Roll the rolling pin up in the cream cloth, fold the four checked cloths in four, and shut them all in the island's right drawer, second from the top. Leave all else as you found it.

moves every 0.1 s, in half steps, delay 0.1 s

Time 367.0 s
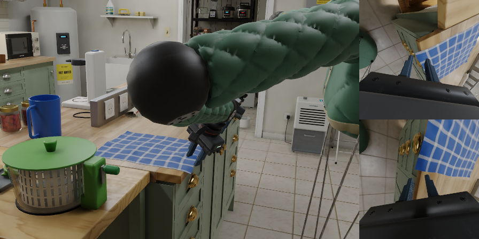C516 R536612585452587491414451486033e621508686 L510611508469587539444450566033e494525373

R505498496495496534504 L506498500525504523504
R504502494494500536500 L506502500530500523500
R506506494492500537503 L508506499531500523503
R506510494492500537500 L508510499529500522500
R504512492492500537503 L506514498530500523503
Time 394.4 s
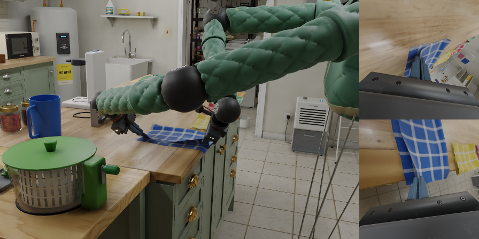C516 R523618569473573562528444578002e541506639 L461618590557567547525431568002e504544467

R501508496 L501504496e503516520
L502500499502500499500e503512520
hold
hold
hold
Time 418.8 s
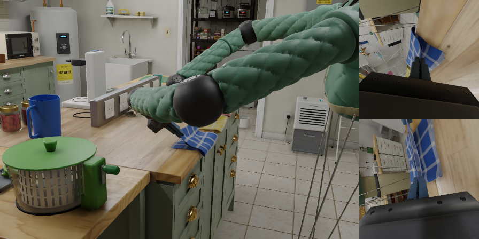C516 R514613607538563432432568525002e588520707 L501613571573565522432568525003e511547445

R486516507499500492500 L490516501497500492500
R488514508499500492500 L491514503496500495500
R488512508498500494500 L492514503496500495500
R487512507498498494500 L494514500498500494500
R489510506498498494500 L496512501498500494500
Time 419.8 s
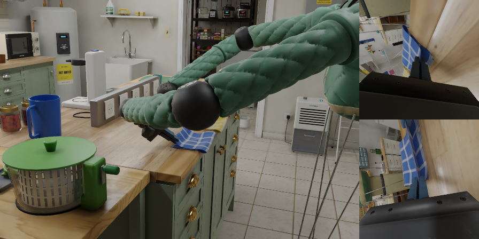C516 R509618609543558431437574523002e584526702 L498619572578560520437574523003e510551451

R503502501 L497502497
R501506502 L494506496
L496504495
R503500503502500499500
hold
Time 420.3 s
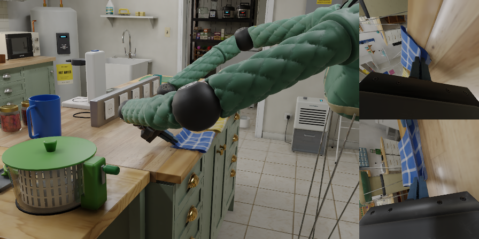C516 R508619609543558431437574523002e584527702 L497620572578560520437574523003e511552451

hold
hold
R503498503500500500510 L499496496500500500510
R501496504500500500505 L499496496500500500505
R501496504502498499507 L499496498498500501507
R503494501 L502494499
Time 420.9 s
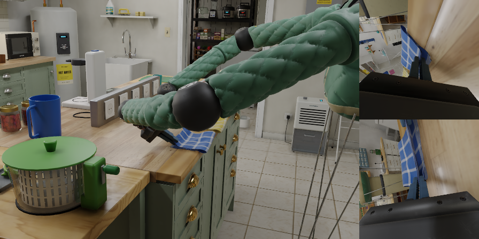C516 R508619610543558431437574523012e584527702 L497620571578560520437574523012e511552451

R504494499500500500506 L504492501500502500510
R504492499e487504488 L504492499
R502492499 L502492499500500500500
R499490503 L497492499
R498492507500500500504 L494490500500500500503
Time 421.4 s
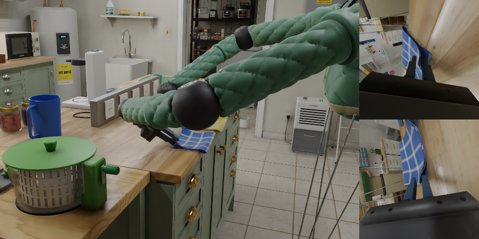C516 R508618609543558431437574523015e584526702 L497618571578560520437574523015e510551451

R493488511 L489488500
R490488514 L484488497
R489486517 L479486495
R488484519 L477482495500500500503
R485478524 L475478496
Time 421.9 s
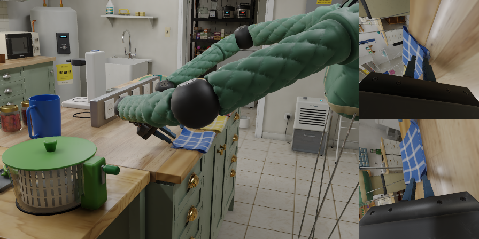C516 R506616612543558431437574523019e584525702 L493616571578560520437574523018e510550452

R485472524500500500503e485494488 L475472494
R484466527e483490489 L469466492e487484524
R481462530 L467462491e485482524
R488474521 L479472495
hold
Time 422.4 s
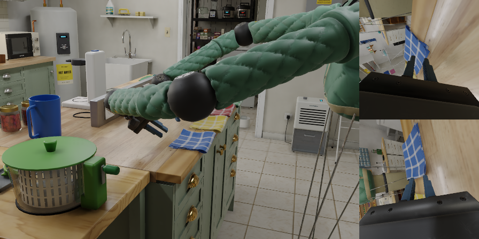C516 R501609619543558431437574523022e584521703 L484609569578560520437574523021e508546453

hold
hold
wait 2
R517482511507498514504 L498484488501502510503
R527464522516496526507 L495468474503502520504
R533452528520496531500e536442536 L497458467503502527500
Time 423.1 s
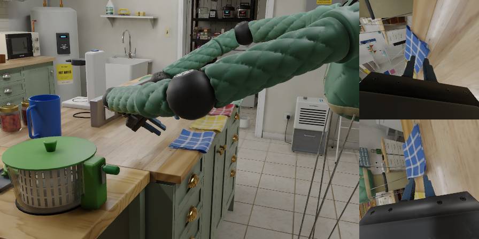C516 R501607621542561432435572524023e585519705 L483608568577561520436573524023e508545452

R537454527520496531504e535444532 L501462468503504527500
R535460528518496532500e539450531 L499464468502504525500
R532466531520496531504 L497468469502504525503
R532470531520496531500 L497470469502504525500
R534472530520496531503 L499472468503504527500
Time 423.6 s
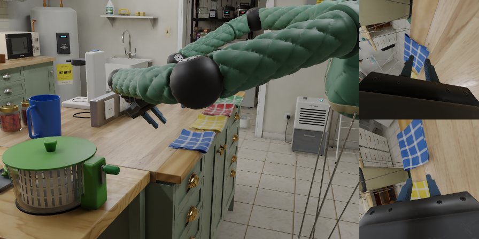C516 R510596628523581446417545532037e599502716 L482598560561577520422555528028e509535439

R537478531518496532500 L501470468505504526500
R539482531520496531503e543470521 L504472469504504524500
R540488530519494529500e543472519 L506476468499504522500
R539492531519492525503e540478516 L508476468494504519500e501474485
R542496534519490525500e540484516 L508474468492502518500e503474484
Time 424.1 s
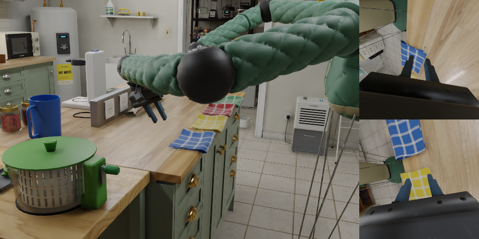C516 R520592637498593463406511533046e619490726 L483591551542589519412534532028e513527425

R542496534520490525503 L509478467492502518500e505478483
R544494533519490525500 L513480466492502518500
R546494533519490523503 L515478465492504518500
R547494532521490524500 L517476464492504520500
R547494532521490524500 L517478464494502519500
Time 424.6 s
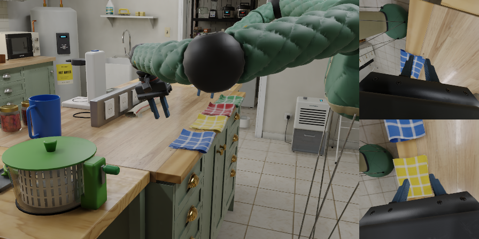C516 R530591645481596477404487525052e632488731 L485586543528595512408523532028e516522418

R547494530519490525500e566528519 L520482465493502517500
R548494534519490525505e577540519 L521482465492502518500
R549496536520490525500 L523482464492504518500
R548496534520490525503 L523484464492502518500
R553496534519490525500 L525488463492502518500
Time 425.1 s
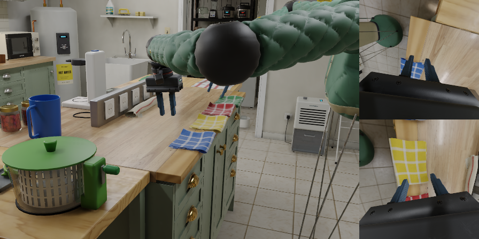C516 R543590655459591493409459510060e658495736 L490581533510599504406508533028e522516408

R549494531519492523500 L524488466493502517500
R532494518512494515500 L517492477
R512496504
hold
hold
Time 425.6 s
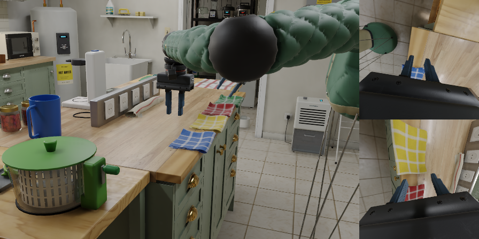C516 R552589661447585500415447500060e671499737 L494580527500600501406500534028e525515405

hold
hold
L507492495
R505496496
hold
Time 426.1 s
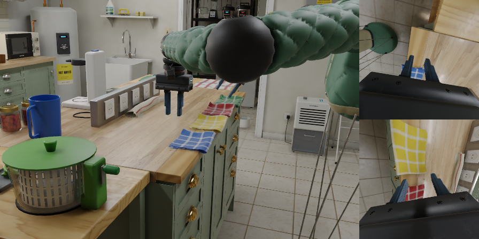C516 R551589661447585500415447500060e671499737 L494579527500600500406500534028e525515404

hold
hold
B499498500
B498492500
B495484500
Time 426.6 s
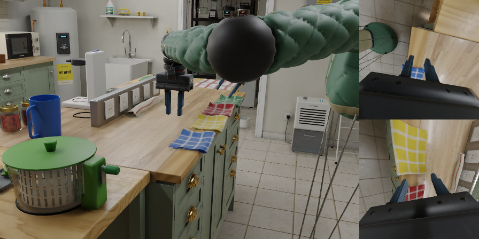C516 R551589661447585500415447500060e671499737 L494580527501600501406500534028e525515404

R505498502501500502500 B492476499
B489468499
R508498506 B487460499
B486454499
L503498501498500501500 B484450499
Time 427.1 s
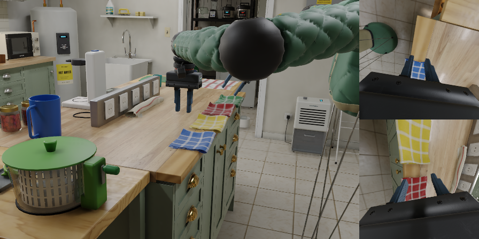C516 R561589672447585500415447500060e682499749 L503579539501600501406500534028e533515417

B482445499
B481443498
B481442498
B481441498
B482444499
